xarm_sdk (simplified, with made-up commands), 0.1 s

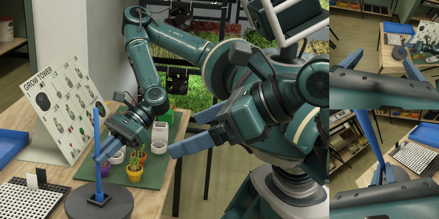R 463 -82 202, 80 33 -50, 38 -93 -1, 11. L 384 271 439, 63 -54 -56, -66 -75 0, 110. Base. Camera 622 796 737, -31 -85 -41, -94 33 4
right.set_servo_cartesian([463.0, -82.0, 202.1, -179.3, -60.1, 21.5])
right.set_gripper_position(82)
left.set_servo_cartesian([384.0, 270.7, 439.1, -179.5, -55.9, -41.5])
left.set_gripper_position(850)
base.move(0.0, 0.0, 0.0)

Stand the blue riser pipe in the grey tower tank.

right.set_servo_cartesian([463.0, -82.0, 198.1, -179.4, -60.1, 21.6])
right.set_gripper_position(52)
base.move(0.0, -0.1, 0.0)
